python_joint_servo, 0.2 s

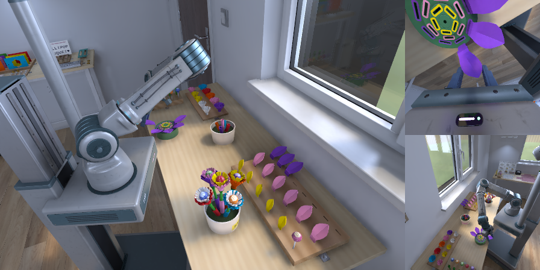R joints -25 64 69 117 -49 51 -54, 83 414 70, -39 -8 -92, -9 -99 12, 45. Torso joints 520. Base. Camera 409 -601 704, -4 81 -59, 100 -1 -9
arm.servo_j([-0.444, 1.124, 1.205, 2.047, -0.850, 0.886, -0.950])
arm.gripper.move(0.045)
torso.move(0.520)
base.move(0.000, 0.000, 0.000)

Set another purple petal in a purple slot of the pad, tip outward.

arm.servo_j([-0.448, 1.129, 1.194, 2.048, -0.858, 0.874, -0.947])
arm.gripper.move(0.044)
